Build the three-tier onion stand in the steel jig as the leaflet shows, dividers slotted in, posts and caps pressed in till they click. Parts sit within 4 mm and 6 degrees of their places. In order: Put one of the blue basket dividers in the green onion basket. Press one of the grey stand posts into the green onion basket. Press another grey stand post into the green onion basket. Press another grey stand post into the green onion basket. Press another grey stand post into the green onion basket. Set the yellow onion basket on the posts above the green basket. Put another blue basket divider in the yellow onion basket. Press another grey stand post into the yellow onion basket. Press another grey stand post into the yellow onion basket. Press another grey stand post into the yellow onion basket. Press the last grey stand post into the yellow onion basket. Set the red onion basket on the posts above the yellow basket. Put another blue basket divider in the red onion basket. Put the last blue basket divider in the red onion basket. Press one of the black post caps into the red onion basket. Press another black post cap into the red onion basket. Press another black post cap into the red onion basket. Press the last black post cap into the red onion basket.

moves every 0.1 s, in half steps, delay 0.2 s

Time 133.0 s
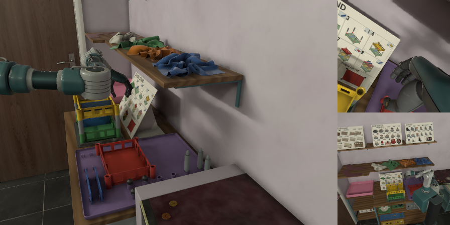C523 R443604549501599511595496531042t515519624i521575625m504575625r487576622l473577609e440561455

R557522407504532502500e493502419
R559524409503530503500e490498421
R560526410503528503500e486498427
R564528412503524503500e482504425
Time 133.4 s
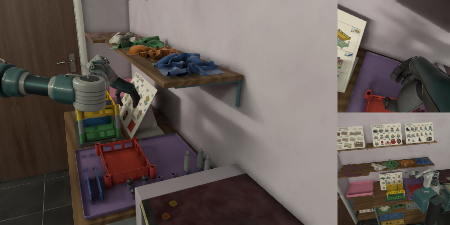C523 R455608529501599515600497508042t515519624i521575625m504575625r487576622l473577609e440563437

R567528415504520502500e481496429
R569530418503514500500
R570530423
R576532426500502500500
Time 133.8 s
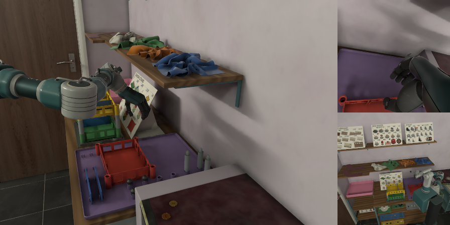C523 R469614511502599517600500491042t515519624i521575625m504575625r487576622l473577609e437563422

R578532429
R582532436
R585534442
R590536451
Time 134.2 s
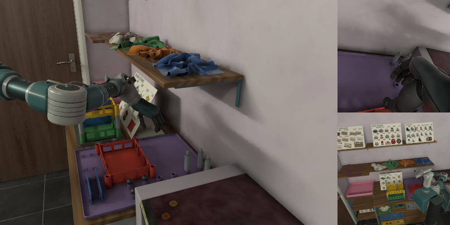C523 R485621496502598517599500488042t515519624i521575625m504575625r487576622l473577609e433563411

R595534457
R596534470e515510535
R592532478
R573526489
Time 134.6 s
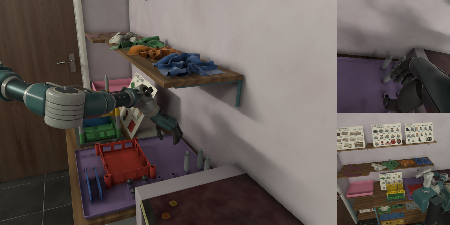C523 R504629485502598517599501488042t515519624i521575625m504575625r487576622l473577609e432564411

R550522496
R524512503
R507504502
hold
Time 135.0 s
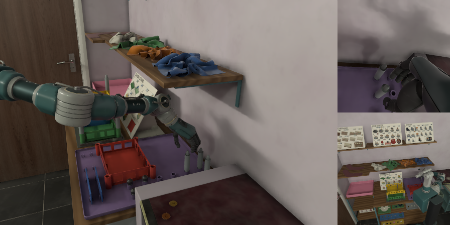C523 R520635482502598517599500488042t515519624i521575625m504575625r487576622l473577609e435567419

hold
hold
hold
R495498504
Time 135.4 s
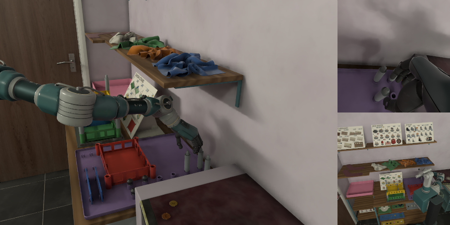C523 R521636482502598517599500488042t515519624i521575625m504575625r487576622l473577609e436567421

hold
hold
hold
R496514501t500502500i500497500m500497500r500496499l500498500
R496530501t500504500i500495500m500495500r500494499l500496500
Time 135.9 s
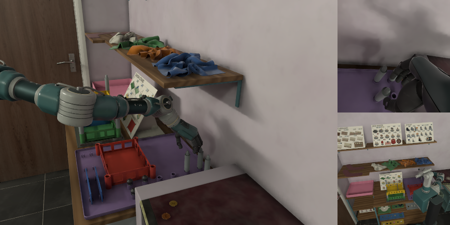C523 R521636482502598517599500488042t515519624i521575625m504575625r487576622l473577609e436567421

R497548503t500504500
R498554501t500504500i500495500m500495500r500495500l500496500
R497550503t500503500i500495500m500495500r500496500l500495500
R497536500t500503500i500495500m500495500r500496500
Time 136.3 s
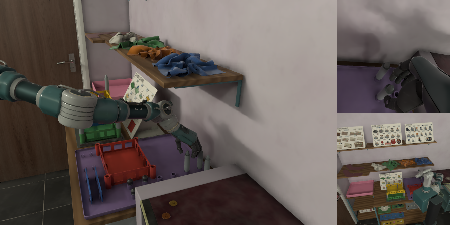C523 R521643483502598517599500488033t515522624i521570625m504571625r487570621l473573609e436570423

R496518501500500500500t500503500i500495500m500495500r500496500l500495500
Rt500504500i500495500m500495500r500496500l500495500
Rt500504500i500495500m500495500r500496500l500495500
Rt500504500i500495500m500495500r500496500l500494500
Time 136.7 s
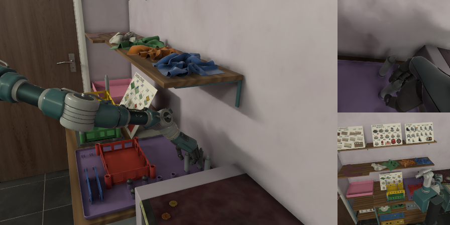C523 R521650483502598517599500488024t515525624i521564625m504565625r487565621l472568609e436573425

Rt500504500i500495500m500495500r500496500l500494500
Rt500501500i500499500m500499500r500494500l500494500
Rt501508498i500497498m500499499r500495500
R497494500t501515496i499494497m500498498
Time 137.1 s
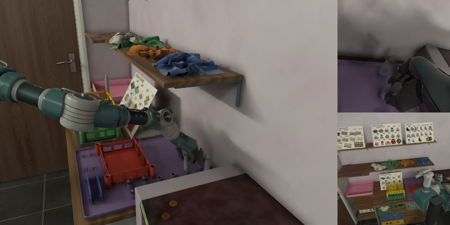C523 R521650483502598517599500488018t515527625i521560626m504560626r487560621l472560609e436573425

R497476500t502518495i499491497m501496498
R497454500t501516495
R494444500t501513496m501494498r500498500l500499500
R496446501t501510497i500492497m500495498
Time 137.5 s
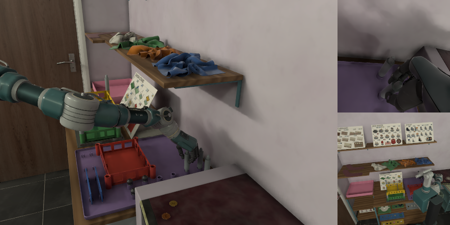C523 R521647483502598517599500488016t515530624i521561625m504561625r487556621l472557609e436573425

R496464501m500494498
Ri499492498e501492502
Ri499493498m500495498
hold
